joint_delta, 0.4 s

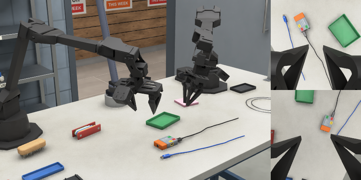R joints 39 23 76 17 77 98, 402 -122 137, -11 27 -96, 89 45 2, 66. L joints 45 30 67 14 74 106, 403 61 125, -5 -28 -96, -90 42 -7, 32. Camera 1316 -725 594, -80 50 -33, 54 84 -2

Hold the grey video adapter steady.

R484532520538418600500 L496530507521422636500
